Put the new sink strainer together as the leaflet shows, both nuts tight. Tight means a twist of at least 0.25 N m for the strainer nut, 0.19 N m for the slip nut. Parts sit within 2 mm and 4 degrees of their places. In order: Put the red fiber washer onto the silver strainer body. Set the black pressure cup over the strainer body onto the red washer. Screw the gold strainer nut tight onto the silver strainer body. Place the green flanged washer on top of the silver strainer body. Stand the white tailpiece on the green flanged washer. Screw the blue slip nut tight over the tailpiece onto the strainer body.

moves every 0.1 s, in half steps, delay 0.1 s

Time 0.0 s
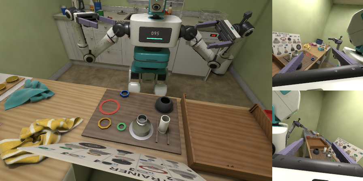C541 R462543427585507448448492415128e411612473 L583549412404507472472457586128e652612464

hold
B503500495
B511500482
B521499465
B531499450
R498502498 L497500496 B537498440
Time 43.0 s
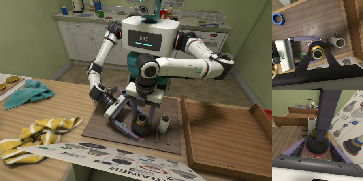C541 R511628328581541459455500411112e433615426 L510614329501600500590500456059e580560353

L501502496500602500500
L499500496500578500500
L499500496500538500500
hold
hold
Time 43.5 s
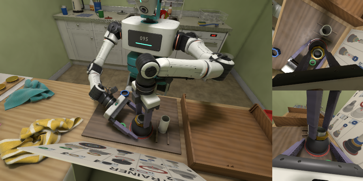C541 R511628328581541458454500411112e433615426 L510614329500600500543499410059e580560353

L500500498500498500515
hold
hold
hold
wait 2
L500500500500494500500
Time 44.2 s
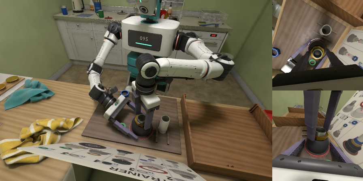C541 R511628328581541458454500411112e433615426 L510614329500600499544499410074e580560353

L500502500500456500500
L500502500500418500500
L500500500500402500500
L500500500500398502500
L500500500500398502500e502494500
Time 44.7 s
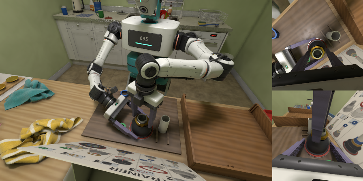C541 R511628328581541458454500411112e433615426 L510615329501600500583499444074e580561353

L500502500500398500500
L500500498500398500500
L500500498500398500500
L500500500500398500500
L500500500500398500500
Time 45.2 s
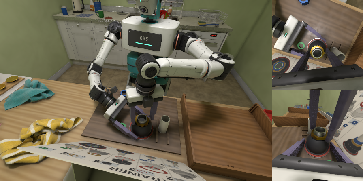C541 R511628328581541458454500411112e433614426 L510615329500600500593500538074e580560353

L500500500500398502500
L500500500500398502500
L500500500500398500500
L500500500500398500500
L500500500500398500500e498490500
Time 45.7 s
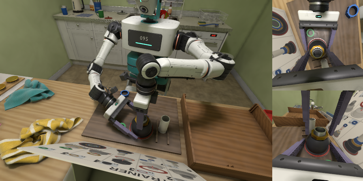C541 R511628328581541458454500411112e433614426 L510614329500600500520500598074e580560353

L500502498500398500500
L500502500500398500500
L500500500500398500500
L500500500500398500500
L500500500500398500500
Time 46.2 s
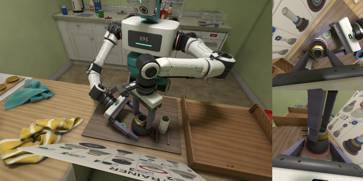C541 R511628328581541458454500411112e433615426 L510615329500600500430500571074e580559353

L500500500500398500500
L500500498500398500500
L500500498500398500500
L500500500500398500500
L500502500500398500500
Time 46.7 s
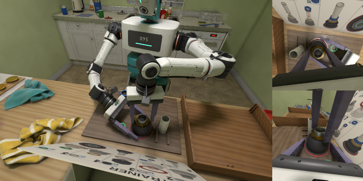C541 R511628328581541458454500411112e433615426 L510614329500600500402500481074e580558353

L500502500500398500500
L500500500500398500500
L500500500500406500500
L500500500500442500500
L500500500500480500500
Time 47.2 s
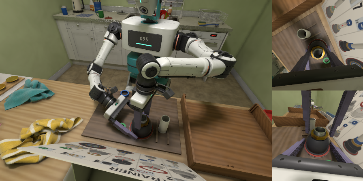C541 R511628328581541458454500411112e433615426 L510615329500600500459500409074e580558353

hold
L500500500500500500478
hold
hold
hold
hold
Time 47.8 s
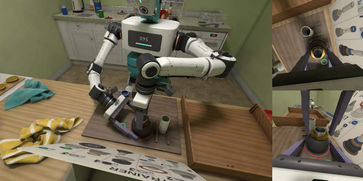C541 R511628328581541458454500411112e433615426 L510614329500600499468499405069e580558353

L500502500
L500502500502508500500
L500502500502544500500
L500502500500582500490
L500502500500598498500
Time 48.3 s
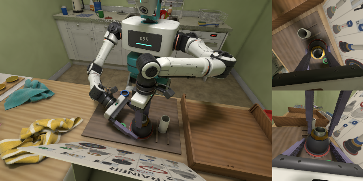C541 R511628328581541458454500411112e433615426 L510614329500600499447499416059e580558353

L500502502500602498500
L500502502500602498500
L500502502502602498500
L502502502502602498500
L502502502500602498500
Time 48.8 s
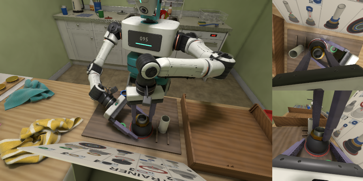C541 R511628328581541459454500411112e433615426 L509615329499600500400499497059e580559353

L502502502500602498500e500494500
L502502502500602498500
L504502501500602498500
L504502501500602498500
L504502501500602498500
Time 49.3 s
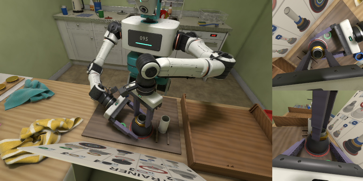C541 R511628328581541458455500411112e433615426 L509615329499600500442500581059e580559353

L504502499500602498500
L504502499500602498500
L506502499500602498500
L506502499498602498500
L506502497498602498500
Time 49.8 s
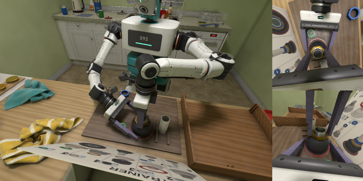C541 R511628328581541459455500411112e433615426 L509615329500600500535500594059e580559353

L504502497500602498500
L504502497500602498500
L504502497498602500500
L503502495498602500500
L503502495498600500500
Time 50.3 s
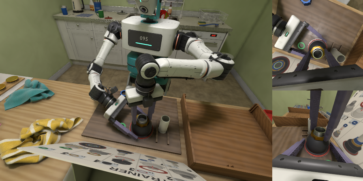C541 R511628328581541459454500411112e433615426 L509615329500600500597500522059e580560353

L503502495500600500500
L501502496500602500500
L501502496500602500500
L501502496500602500500
L501502496500594500500
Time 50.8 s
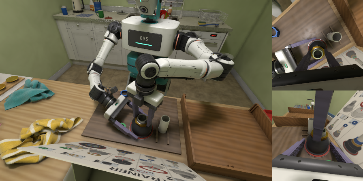C541 R511628328581541459454500411112e433615426 L510615329501600500573500432059e580560353

L500502498500558500500
L500502498500520500500
hold
hold
L500502498500500500515
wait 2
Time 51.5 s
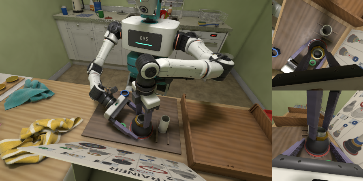C541 R511628328581541459454500411112e433615426 L510615329500600500544499410059e580561353

hold
L500500500500492500500
L500500500500456500500
L500500500500418502500
L500500500500402502500
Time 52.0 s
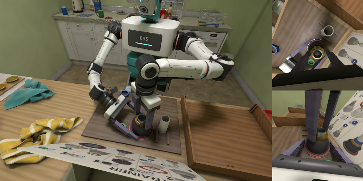C541 R511628328581541459454500411112e433615426 L510615329501600500557499418074e580561353

L500500500500398500500
L498500500500398500500e498492500
L500500498500398500500
L500500498500398500500
L500500500500398500500
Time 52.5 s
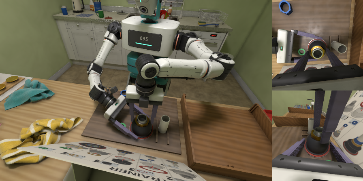C541 R511628328581541459454500411112e433615426 L510615329500600499600500500074e580560353

L500500500500398500500
L500500500500398502500
L500502500500398502500
L502502500500398500500
L500500500500398500500
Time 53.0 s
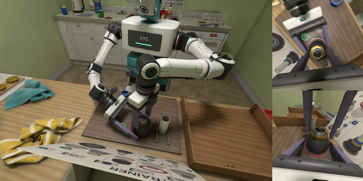C541 R511628328581541459454500411112e433615426 L510615329500600500555500583074e580560353

L500500498500398500500
L500500498500398500500
L500500500500398500500
L500500500500398500500e504492501
L500500500500398500500
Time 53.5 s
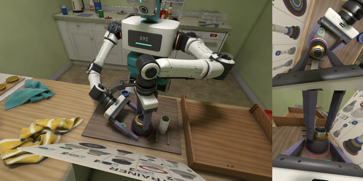C541 R511628328581541459454500411112e433615426 L510615329500600500461500592074e580560353

L500500500500398500500
L500502500500398500500
L500500500500398500500
L500500498500398500500
L500500498498398500500
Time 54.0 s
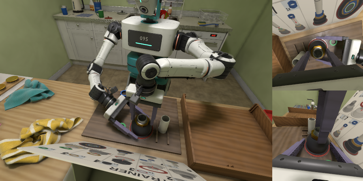C541 R511628328581541459454500411112e433615426 L510615329500600500402500519074e580559353

L500500500498398500500
L500500500500398500500
L500502500500398500500
L498502500500398500500
L500500500500406500500
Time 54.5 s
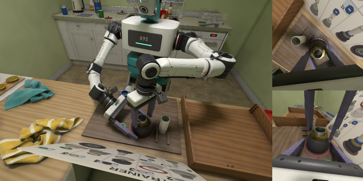C541 R511628328581541459454500411112e433615426 L510615329500600499430500429074e580558353

L500500500500442500500
L500500500500480500500
hold
L500500498500500500478
hold
hold
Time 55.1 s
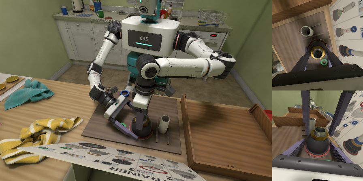C541 R511628328581541459454500411112e433615426 L510615329500600499469499405074e580558353

hold
hold
hold
L500500500500508500500
L500500500500546500500
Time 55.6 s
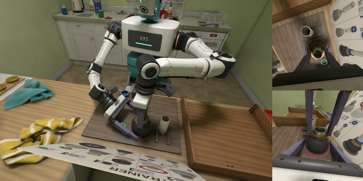C541 R511628328581541458454500411112e433615426 L510615329500600499468499405059e580558353

L500500500502586500490
L500500500502604500500
L500500500502608500500
L500500502502608500500
L500500502502606498500
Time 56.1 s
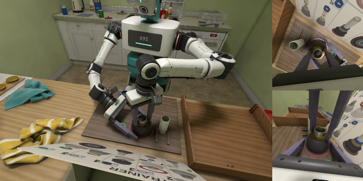C541 R511628328581541458454500411112e433615426 L510615329500600499407499462059e580559353

L502500502502608498500e502494502
L502500502502608498500
L502500502500608498500
L502500502500608498500
L504500501500606498500
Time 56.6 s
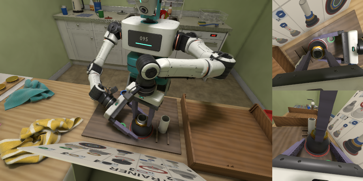C541 R512628328581541459455500411112e433615426 L509615329499600500420500560059e580559353

L504502499500606498500
L504502499500608498500
L504502499500608498500
L504502499500606498500
L504502499498606498500
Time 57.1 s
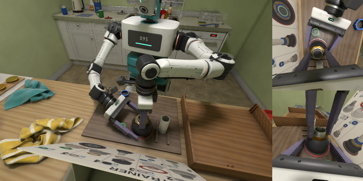C541 R512628328581541459455500411112e433615426 L509615329499600500510500599059e580560353

L504502497498608498500
L504502497498608498500
L504502497498606498500
L503500495498606500500
L503500495498608500500
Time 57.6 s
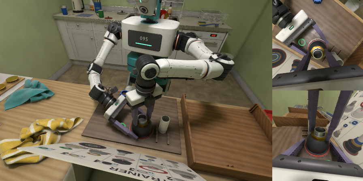C541 R512628328581541459455500411112e433615426 L509615329500600500591500542059e580560353

L501502496498608500500
L501502496498606500500
L501500496498606500500
L501500496498608500500
L499500496500600500500
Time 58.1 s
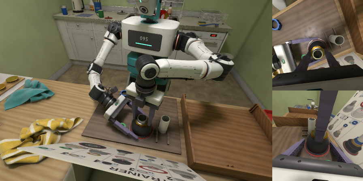C541 R512628328581541459455500411112e433615426 L510615329501600500583500444059e580561353

L499500496500562500500
hold
hold
hold
L504500497498506500514
hold
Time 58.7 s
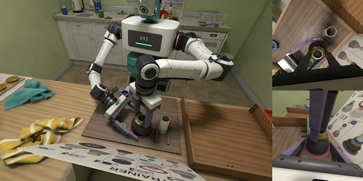C541 R512628328580541456452500412112e433615427 L509615329500600500559500419060e579561353

hold
hold
hold
L504500497500506498500
hold
